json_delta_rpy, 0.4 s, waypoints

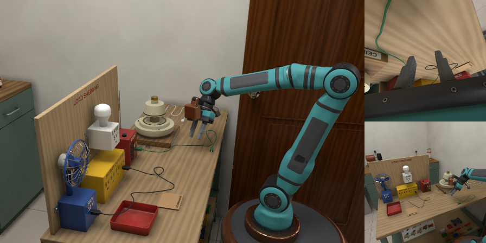R 453 6 85, 20 50 -84, -86 50 9, 36. Camera 241 1446 792, 17 -90 -40, -98 -20 3

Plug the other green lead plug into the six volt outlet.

{"arm": {"position": {"x": -69.1, "y": -49.4, "z": -8.6}, "rotation": {"roll": 8.4, "pitch": -9.5, "yaw": 26.4}}}
